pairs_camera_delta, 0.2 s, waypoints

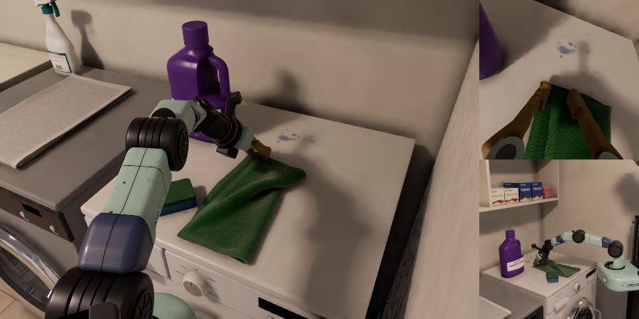R 40 -22 894, 53 28 80, 78 22 -59, 30. Camera 567, -4 -79 -61

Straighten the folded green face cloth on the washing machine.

position x=-8 y=-11 z=-3 grip=+10
